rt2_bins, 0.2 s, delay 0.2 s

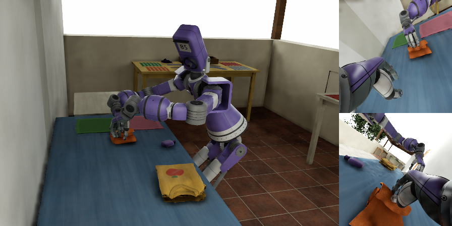R 515 -45 865, -6 44 -89, -13 89 45, 0, tips 17 42 122, 25 58 126, 3 57 125, -13 50 122. L 560 211 942, 0 0 -100, -53 85 0, 30, tips 15 -24 124, 21 -69 126, 4 -70 125, -13 -70 122. Base. Camera 735 1627 1560, -27 -91 -32, -96 27 5

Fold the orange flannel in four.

0 129 120 121 131 127 128 255 128 128 128 128 128 128 128 128 128 128 128 128 128 118 128 128 128 128 174 128 128 128 128 128 128 128 128 128 128 128 128 128 128 128
